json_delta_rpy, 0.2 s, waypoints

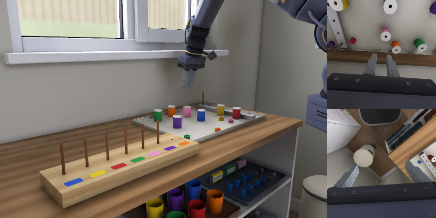R 377 -10 292, 0 0 -100, 0 100 0, 110. L 537 485 138, 20 15 -97, -59 81 0, 22. Base. Camera -527 665 289, 97 -8 -23, -8 -100 0

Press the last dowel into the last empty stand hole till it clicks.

{"right": {"position": {"x": -0.1, "y": 0.2, "z": -0.1}, "rotation": {"roll": 0.1, "pitch": 0.0, "yaw": 0.0}}, "left": {"position": {"x": 47.1, "y": -33.8, "z": -3.3}, "rotation": {"roll": 0.0, "pitch": -0.6, "yaw": -5.5}}, "base": {"forward": 0.0, "left": 0.1, "turn_left": 0.0}}
